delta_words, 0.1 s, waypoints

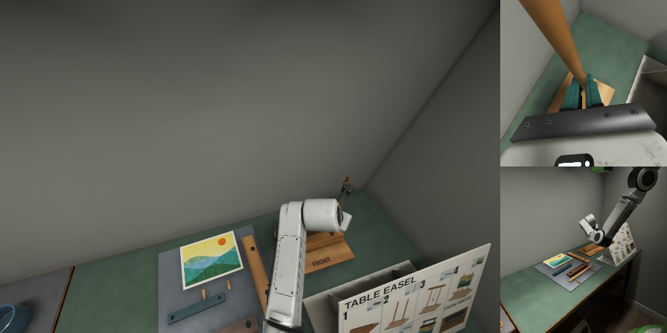R 288 569 302, 52 76 39, 75 -20 -62, 13. Base. Camera 721, 0 73 68, 100 0 0

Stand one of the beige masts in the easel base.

R right 1 down 15 near 3 tipaway 0 close 6 B500500500
